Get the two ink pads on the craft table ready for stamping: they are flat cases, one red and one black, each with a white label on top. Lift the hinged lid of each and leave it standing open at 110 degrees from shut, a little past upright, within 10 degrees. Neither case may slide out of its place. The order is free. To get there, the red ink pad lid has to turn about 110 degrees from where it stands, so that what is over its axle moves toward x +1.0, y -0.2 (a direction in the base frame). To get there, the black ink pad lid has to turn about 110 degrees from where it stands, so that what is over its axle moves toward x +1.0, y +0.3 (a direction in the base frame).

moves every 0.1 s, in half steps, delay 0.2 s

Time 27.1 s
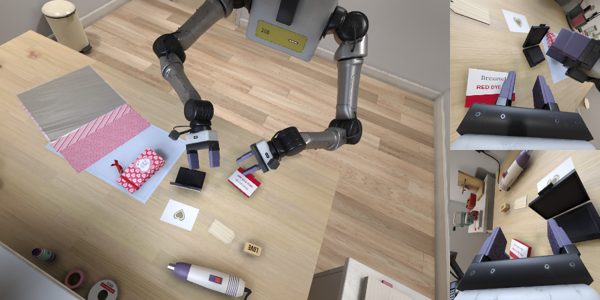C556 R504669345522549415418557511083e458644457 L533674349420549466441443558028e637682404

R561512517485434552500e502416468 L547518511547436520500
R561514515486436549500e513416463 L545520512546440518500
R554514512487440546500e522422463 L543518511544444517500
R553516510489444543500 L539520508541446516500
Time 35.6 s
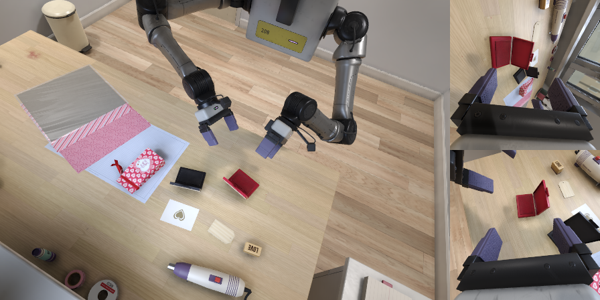C556 R515657367552564443435486425094e448613461 L547658352450565442457424451093e632677398

hold
hold
hold
hold
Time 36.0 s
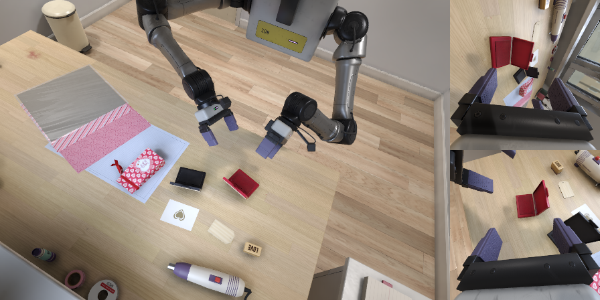C556 R515657367552564443435486425094e448613461 L547658352450565442457424451093e632677398

hold
hold
hold
hold
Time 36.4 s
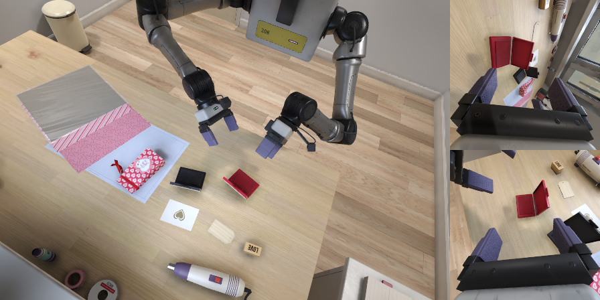C556 R515657367552564443435486425094e448613461 L547658352450565442457424451093e632677398

done
